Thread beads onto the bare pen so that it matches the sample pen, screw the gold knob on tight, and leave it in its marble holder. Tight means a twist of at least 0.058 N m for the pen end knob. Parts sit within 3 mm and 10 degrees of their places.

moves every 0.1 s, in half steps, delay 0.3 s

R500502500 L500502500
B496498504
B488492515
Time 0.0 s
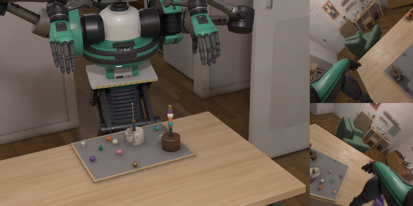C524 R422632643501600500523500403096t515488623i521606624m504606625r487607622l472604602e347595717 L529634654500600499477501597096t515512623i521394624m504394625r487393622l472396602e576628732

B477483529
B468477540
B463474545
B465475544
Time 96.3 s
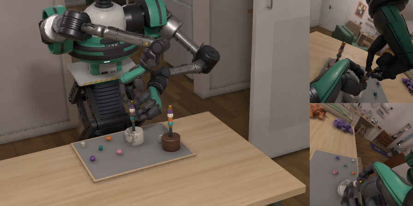C524 R470672650501600500401501513004t514537624i523555625m506557625r490542556l478542551e422614684 L472684650424542450445500584009t515468624i523445625m506441625r490460563l479461557e544678763

Ll500499498
Rt500510497i499497499m500494498 Lt501489497i499506498m500506498r500499497
R500502500500496500500t500504499i500499499m500498499e499490502 Lt501483494i499508497m500509496l500499498
R500502500500488500500t500499500i500501500m500501500e497488503 Lt501482494i498509497
R500502500500472500500t500499500i500501500 Lm499509496r499499499l500499499
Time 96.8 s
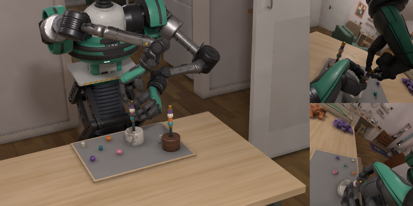C524 R470672650500600500401500513004t514537624i523555625m506557625r490542556l478542551e422614684 L472684650424542450445500584010t515468624i523445625m506441625r491460559l479460553e544678763

R498502499500454500500t500498500i500502500m500502500 Lr499499499
R498502501501428498500t500498500i500502500m500503500e465458500
R498502501500404500500t500495500i500506500m500506500r500500501l500500501
R498500501500392500500t500495500i500506500r500500503l501498503 Lr500499499
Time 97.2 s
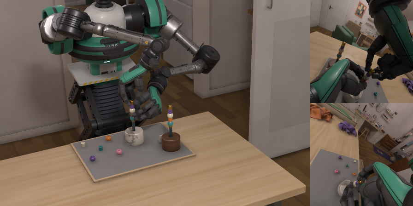C524 R470672650500600500400500500008t514535624i523557625m506558625r490542556l478542551e421612685 L472684650424542450445500584009t515467624i523445625m506442625r490458557l478459551e544678763

R498500501498390499500r500499503l501498505 Lt501481494m500509496
R498500501499390498500t501499500r500498506l500499503e414464496 Lt501483494l500499500
R498502501501388498500i500501501m501501500r500499504l501498503
R498500501500388500500r500500504l501499504
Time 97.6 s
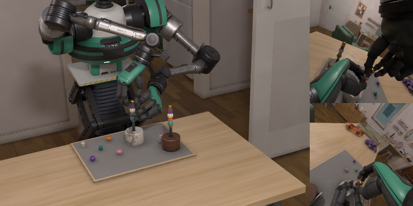C524 R470672650500600500421500439019t514530624i523563625m506564625r490542558l478541553e412604684 L472684650424542450445500584009t515467624i523445625m506442625r490458556l478459551e544678763

R498502501500388500500r500500503l501499503e395504495
R498502499501390498500l500500502
R498502499501390498500r500500502l500500501e398526500
R499504498501394498500r500500501
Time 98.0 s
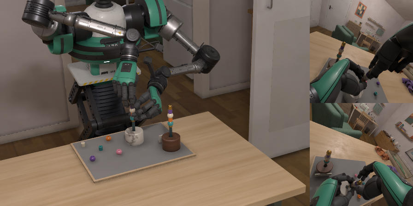C524 R469672650500600500487500401021t515529624i523564626m506565625r490541563l479539558e393600682 L472684650424542450445500584009t515467624i523445625m507442625r490457556l478458551e544678763

R499502498501396498500
R499502498501402498500e444542499
R499502496501408496500
R501500496501410496500e479562486
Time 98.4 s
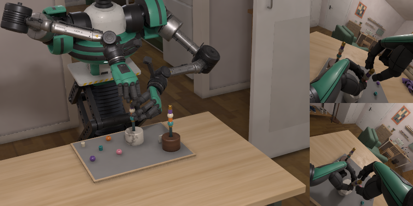C524 R469672650499600500559500419021t515529624i523564626m507565625r490541566l479539559e374604682 L472684650424542450445500584009t515467624i523445625m507442625r490457556l478458551e544678763

R501502496502408499500e496592476
R501504496502404499500e516596473
R499506496502398499500
R501504498501392498500
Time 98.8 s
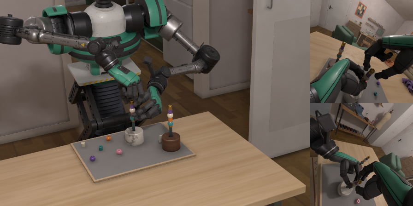C524 R470671650500600499596499471021t515529624i523564626m507565625r490541566l479539559e366614681 L472684650424542450445500583009t515467624i523445625m507442625r490457556l478458551e544678763

R502502501500388500500
R503502503502392501500e602514483
R503502503502426501500
R502502501502468501500
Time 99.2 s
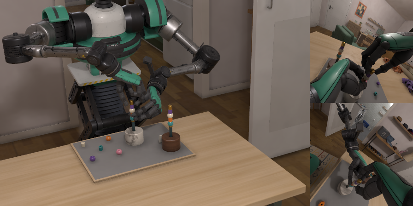C524 R469672649501600499591500541021t515529624i523564626m507565625r490541566l479539559e373629676 L472684650424542450445500583009t515467624i523445625m507442625r490457556l478458551e544678763

hold
hold
hold
hold
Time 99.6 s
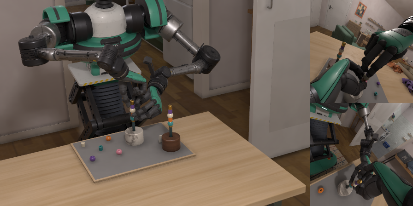C524 R470672649501600500566499575021t515529624i523564626m507565625r490541566l479539559e387631673 L472684650424542450445500584009t515467624i523445625m507442625r490457556l478458551e544678763

R499502502500502500500t500502501i500496500m500497500
R499502504500506500500t500504501i500494500m500495500
R499502504500508500500t500505500i500494500m500495500
R499502502500508500500t500506500i500493500m500495500
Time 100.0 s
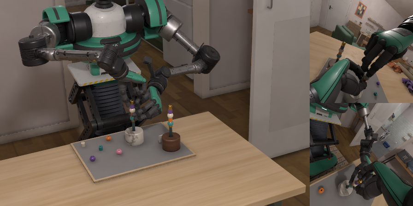C524 R470672649501600500566499575020t515529624i523564626m507565625r490541566l479539559e387631673 L472684650424542450445500584009t515467624i523445625m507442625r490457556l478458551e544678763

R500502500500510500500t500506500i500493500m500495500
R500502500500518500500t500506500i500498499m500494500
R498502499500542500500t500500499m500494500
R498504499500566500500t501512496i498492497m499496497l500500499e439486510
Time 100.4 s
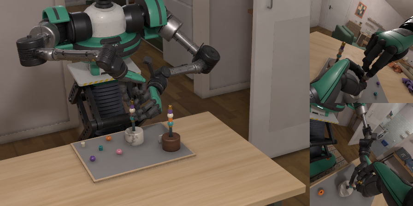C524 R470672650501600500570499571008t515535625i524557626m507558626r490541566l479539559e385631673 L472684650424542450445500584009t515467624i523445625m507442625r490457556l478458551e544678763

R498504501500582500500t502520492i498487496m499493495r500500497l500500497
R498502501500586500500t504528488i497484494m499489493l501500497 Lt501482494m499511495
R498502501500586500500r500500497
R499502502500584500500t507525490m499487494r500500497l501501498e455464518
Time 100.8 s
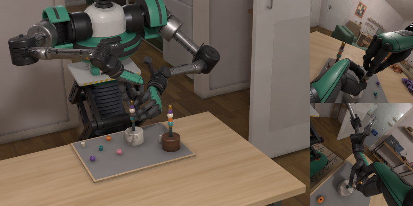C524 R470672650500600500589500545005t514536625i524555626m506556626r490541565l479539559e378631674 L472684650424542450445500584009t515467624i523445625m507442625r490457556l478458551e544678763

R499502502500584500500i495487495m499486493l500500498 Lt501482494
R499502502500586500500t510524490r499500497l500500498
R499502502500586500500t511520492i495489496m498486493r499500497l500500498 Lt501480493i498510496m498513493
R499502502502586501500t511523491i495488495m497485492l500501498e513462504 Lt502478492i498511496m498514493
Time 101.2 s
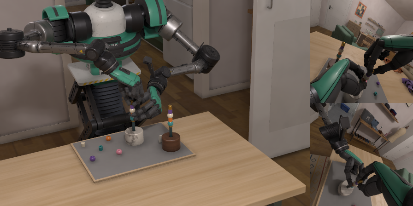C524 R469672650500600500599500488000t510539623i526552625m507557626r491541561l479540555e367626678 L472684650424542450445500584009t515467624i523445625m507442625r490457556l478458551e544678763

R500502500502586501500t512524490i495487494m498484491r500501498l500501498 Lt502478491i498511495
R500502500500586500500t511517494i497489495m500489494r500501498
R500502500499586502500t511517494l500501499e554472493 Lt502478492
R499502502499582502500t511517494i496488495r500501499l500501499
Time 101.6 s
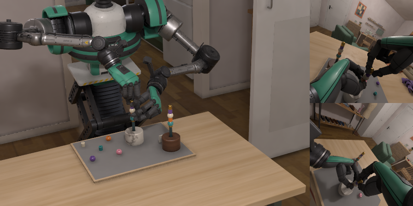C524 R469672650501600501576500435001t511539624i525554626m505557626r490540558l479540553e366618679 L471684650424542450445500584008t515466624i523445626m505441625r490457556l478458551e544678763

R500502500499554502500
hold
R498502499502504501500t506520492i497492496m499487493r500501499
Rt505522491i497490496m499486492
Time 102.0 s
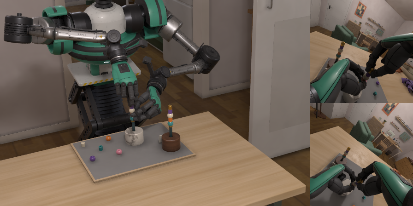C524 R469672650501600500529499404002t515538624i524552625m506558626r490542557l478541551e375613678 L471684650424542450445500584008t515466624i524445625m505441625r490457556l478458551e544678763

Rt505524490m499484492
Rt505525489i497489496
R500502500500520500500i497489495m499484491e518488501 Lm500515492
R500502500502550501500m499483491
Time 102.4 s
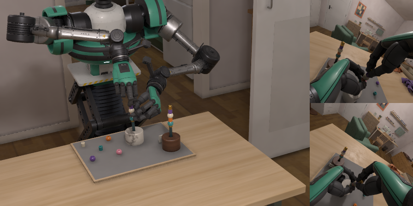C524 R469672650501600500525500403002t516538624i524552625m506558626r490543556l478541551e378613678 L471684650424542450445500584008t515466624i524445625m505441625r490457556l478458551e544678763

R499502502502572501500
R501502502502578501500
R501502502499560502500t500523490i499495498m497484492e556492501
R499502502499532502500t496522490i498492496m497488494 Lt502476491i498508497
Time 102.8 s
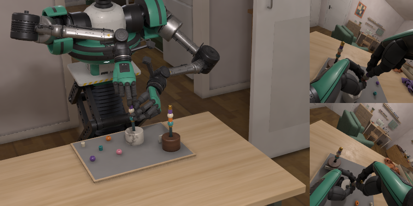C524 R469672650501600500504500400001t517538624i523550625m508559626r490543556l478541551e382611678 L471684650424542450445500584008t515466624i524445625m507442625r490457556l478458551e544678763

Ri497488495
hold
hold
hold
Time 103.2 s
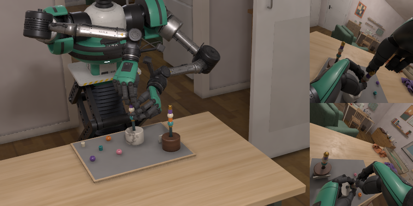C524 R470672650501600499469499405000t523545622i524552625m507554624r490543556l478541551e393610678 L471684650424542450445500584008t515468624i523448624m507444624r490457556l478458551e544678763

Rm499491495
R499498504 Lm499511494
R499494504
R499486502
R501480502 Lt501474490i499505498
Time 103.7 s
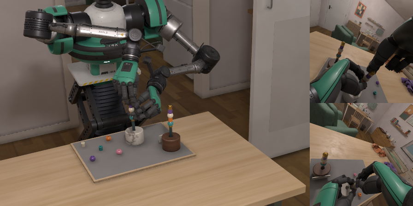C524 R470672650500600499469499405000t523546622i524554626m507552624r490543556l478541551e393610678 L471684650424542450445500584007t515468624i523448624m507444624r490457556l478458551e544678763

R501474504
R501470504
R501474502
R501480502501498498500i496484494
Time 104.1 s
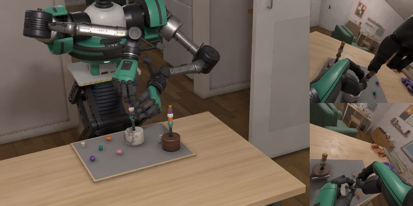C524 R469670650500600500469500405000t522546622i524554626m507550623r490543556l478541551e393610678 L471683650424542450445500584007t515468624i523448624m507444624r490457556l478458551e544678763

hold
Rt496519491
Rm499493497
R504486501
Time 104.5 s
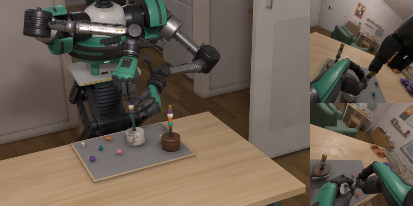C524 R469668650500600500469500405000t522545622i525554626m507550623r490543556l478541551e392609678 L471682650424541450446501584008t517468624i523448624m508443624r490457556l478458551e544678763

R504492501t496520490
R504496499i495484493
R502502499
R502506499
R502512501i492487494 Lt498475490i500505498m497513494
R502514501
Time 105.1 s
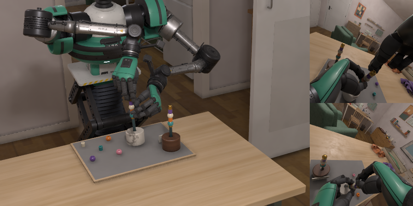C524 R469668650500600500469500405000t522545623i527553626m506549623r490543556l478541551e393609678 L471682650424541450445501584008t517468624i523448624m508443624r490457556l478458551e544678763

R502516501t497519491
R502516501i493485494
hold
Lt497476491m501512495
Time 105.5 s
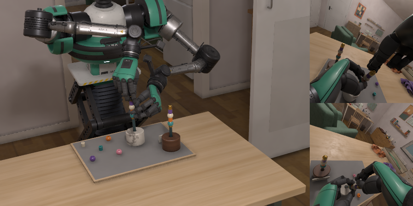C524 R470669649501600499469499405000t521547622i527553626m506548622r490543556l478541551e393610678 L471682650424541450445501584007t517467624i524447625m505442624r490457556l478458551e544678763

hold
hold
hold
R503508497 L502514494t496476490i498504498m500513494
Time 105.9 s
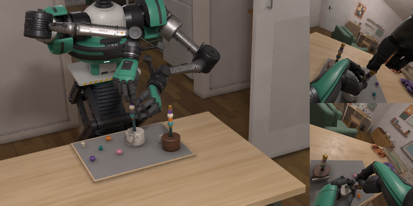C524 R470670649501600499468500405000t518551621i527551626m506547621r490543556l478541551e393610678 L471682650424541450445501584007t517467624i524447625m504442624r490457556l478458551e544678763

R504508493 L502514492
R505508489e501494502 L503514490
R505508489 L503514490
R504506487 L503514490t495476491i499506498
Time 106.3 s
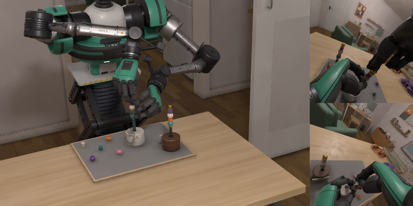C524 R470670649500600499469500405000t518551621i527551626m506547621r490543556l478541551e393610678 L471682650424541450445501584007t517467624i524447625m506442624r490457556l478458551e544678763

R504504485 L503512490
R505500483t500511495i493488495m499497499 L500506492
R504494485t501513494 L500500494
R503490488t501515493i494487494m500496498
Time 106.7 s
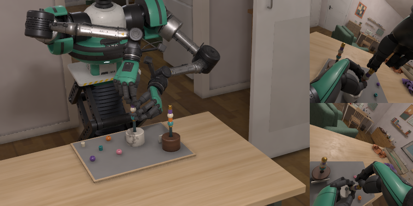C524 R471671646500600500469500405000t517551621i527551626m506546621r490543556l478541551e394610678 L472684649424542450445500584007t516466624i524446625m507441625r490457556l478458551e544678762

R502492494t502515492 L501502498
hold
hold
R500494500500490500500
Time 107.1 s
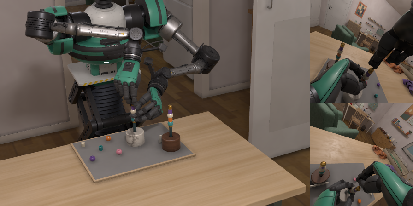C524 R471669643501600500469500405000t516550621i524553626m506546621r490543556l478541551e395610678 L472684648424542450445500584007t515466624i524445625m507442625r490457556l478458551e544678761

R500486500499476502500t500509494i497490495m499500499r500500501l500500501
R499482502500444500500t498494499i500501499m499510502r500500503
R498488506500414500500t497479502i502511500m500517504r500498508l501498504e418504502
R495492509501392498500t497475503i501515502m500515504r500498505l501498507e399514504
